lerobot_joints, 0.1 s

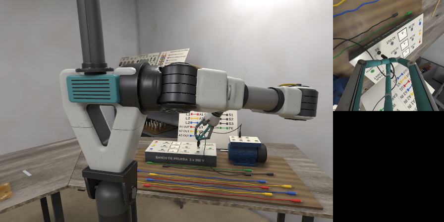R joints 71 63 -82 113 80 -50 13, 619 -198 1065, 35 45 -82, 71 45 54, 0, tips 0 -2 197, 4 2 201, -5 2 201. Torso joints 524. Base. Camera -462 -307 1461, 94 26 -21, 26 -97 -3
{"j1.pos": 70.6, "j2.pos": 62.9, "j3.pos": -82.4, "j4.pos": 112.9, "j5.pos": 79.6, "j6.pos": -50.1, "j7.pos": 13.3, "grip.pos": 0, "thumb_x.pos": 0.0, "thumb_y.pos": -2.2, "thumb_z.pos": 196.9, "index_x.pos": 4.1, "index_y.pos": 2.0, "index_z.pos": 200.9, "middle_x.pos": -4.9, "middle_y.pos": 1.9, "middle_z.pos": 200.5, "t1.pos": 523.9, "forward.pos": 0.0, "left.pos": 0.0, "turn_left.pos": 0.0}

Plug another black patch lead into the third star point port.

{"j1.pos": 70.3, "j2.pos": 63.0, "j3.pos": -82.5, "j4.pos": 113.2, "j5.pos": 79.1, "j6.pos": -49.7, "j7.pos": 13.6, "grip.pos": 33, "thumb_x.pos": 0.0, "thumb_y.pos": 23.9, "thumb_z.pos": 184.5, "index_x.pos": -35.9, "index_y.pos": -21.0, "index_z.pos": 175.7, "middle_x.pos": 35.3, "middle_y.pos": -19.9, "middle_z.pos": 175.5, "t1.pos": 523.9, "forward.pos": 0.0, "left.pos": 0.1, "turn_left.pos": 0.0}
